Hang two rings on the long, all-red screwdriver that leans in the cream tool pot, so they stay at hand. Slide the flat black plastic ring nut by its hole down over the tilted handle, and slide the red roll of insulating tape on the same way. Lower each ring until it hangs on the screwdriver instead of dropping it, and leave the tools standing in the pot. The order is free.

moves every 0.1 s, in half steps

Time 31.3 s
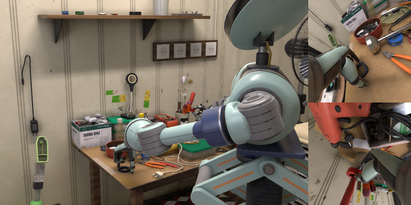C513 R560631761420486559474596487005t516532624i517559625m506545563r490543556e611604653 L470658611500600500572500430048t515496624i515411625m506457574r490460566e504590514

hold
R503498497t500512496i501488496 Lt500498500i500501500
R506498496t500504499i500496499 L504500495t500495500i500505500
R509498493t500499500i500501500 Lt500491500i500508500
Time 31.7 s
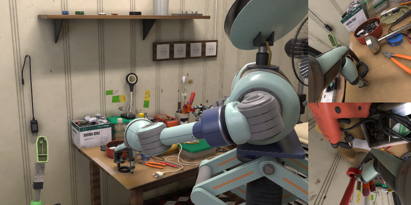C513 R560631760420486559474596487006t516532624i516560625m506545563r490543556e612605653 L470658611500600500572500430046t515495624i515411625m506457574r490460566e504590514

R516500487 Lt500489500i500512500
R526502480t501499500 Lt500489500i500512500
R532504474i500500499 Lt500489500i500512500
R530504476t500497500i500503500 Lt500491500i500511500
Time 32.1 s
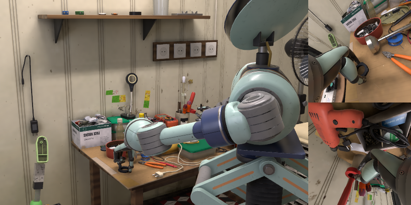C513 R566632756420487559474596486008t516530624i516561625m506545563r490543556e617609649 L470658611500600500572500430030t515484625i514421626m506457574r490460566e504590514

R522504483t499493500i499509500m500499504r500498504 Lt500501500i501503500
R512502492t499489501i499511501r500499505 Lt501494499i502509499m500500498r500500498
Rt499488500i499512500m500499508r500499505 Lt501487497i502516497m500500497r500500497
Rt500490500i500510500m500499507r500499505 Lt501484497i502517497m500500497
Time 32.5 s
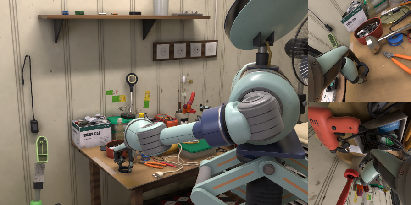C513 R568632755420486559474596487026t515518624i515574625m506544569r490542561e619611647 L470658611500600500572500430028t516483624i515423625m506457572r490460563e504590514

Rt500495500i500506500m500500506r500499505 Lt500483497i502520496m500500497r500500497
Rr500499504 Lm500500497r500500497
Rm500500502 Lm500500497
Lt501483497m500500497r500500497
